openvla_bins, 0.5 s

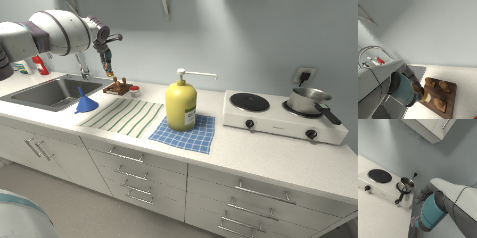R 515 -36 249, 7 71 70, 40 -67 63, 39, tips 21 28 153, 30 88 155, 6 88 154. L -438 -316 879, -5 79 61, 53 54 -66, 6, tips 22 -46 152, 30 -73 154, 5 -71 154. Base. Head 34 36. Camera 1332, 0 -81 -59

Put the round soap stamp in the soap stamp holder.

128 128 128 128 128 128 85 128 128 128 128 128 128 128 128 128 108 156 158 127 118 120 0 128 128 128 128 128 128 128 128 128 128 128 128 128 128
